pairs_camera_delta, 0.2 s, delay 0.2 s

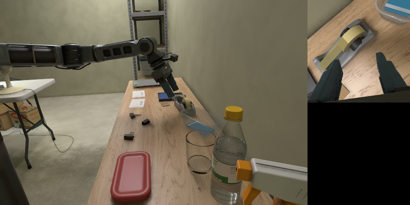R 85 -50 810, 50 83 26, -38 48 -79, 56. Camera 361, -5 -93 -36

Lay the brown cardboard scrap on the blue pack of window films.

position x=-20 y=-3 z=+54 rotation rx=-5.9 ry=-10.1 rz=-11.9 grip=-1
